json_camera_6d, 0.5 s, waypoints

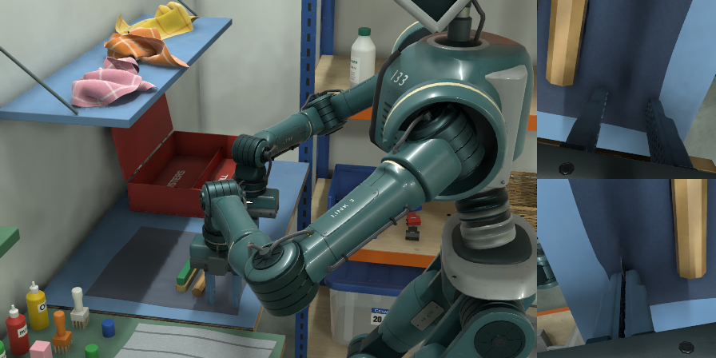R -37 134 1572, -1 91 42, -98 -8 15, 2. L -83 222 1383, 0 91 43, 98 8 -17, 36. Base. Camera 799, 0 -91 -42
{"right": {"position": [-0.037, 0.134, 1.572], "rotation": [-0.174, 0.410, -0.895, -0.985, -0.081, 0.154], "gripper": 0.002}, "left": {"position": [-0.083, 0.222, 1.383], "rotation": [0.189, -0.417, 0.889, 0.982, 0.082, -0.171], "gripper": 0.036}, "base": [0.000, 0.000, 0.000]}

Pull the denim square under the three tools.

{"right": {"position": [-0.037, 0.135, 1.573], "rotation": [-0.174, 0.412, -0.894, -0.985, -0.080, 0.155], "gripper": 0.000}, "left": {"position": [-0.083, 0.225, 1.384], "rotation": [0.189, -0.417, 0.889, 0.982, 0.082, -0.170], "gripper": 0.026}, "base": [0.000, 0.000, 0.001]}
